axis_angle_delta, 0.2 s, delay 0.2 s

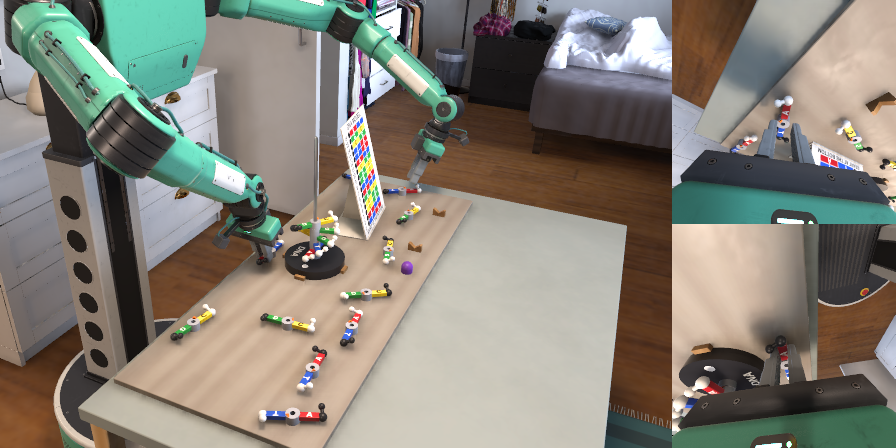R 410 -47 30, 1 38 -93, -100 4 1, 11. L 595 447 65, -32 -19 -93, 51 -86 0, 21. Base. Camera 1040 -1094 770, -35 81 -48, 91 41 3

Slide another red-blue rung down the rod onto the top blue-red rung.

right position: 0.1 0.0 4.2; rotation: 0.67 -0.73 -0.16 0.1; gripper: 0.0
left position: 0.0 0.0 0.0
base: 0.0 0.0 0.0
